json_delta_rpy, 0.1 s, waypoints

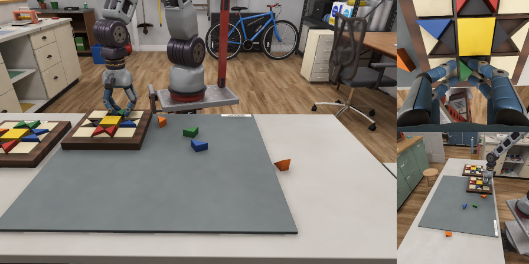R 550 -285 56, 0 -1 -100, -28 -96 1, 20, tips 18 -18 146, 18 18 147, -18 18 146, -18 -18 146. Camera 1404 -242 443, -83 22 -50, 26 97 0

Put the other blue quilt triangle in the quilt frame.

{"arm": {"position": {"x": 0.0, "y": -0.2, "z": 4.0}, "thumb": {"thumb_x": 0.0, "thumb_y": -0.3, "thumb_z": 0.0}, "index": {"index_x": 0.0, "index_y": -0.4, "index_z": -0.1}, "middle": {"middle_x": 0.0, "middle_y": 0.1, "middle_z": 0.0}, "ring": {"ring_x": 0.0, "ring_y": 0.5, "ring_z": 0.0}}}
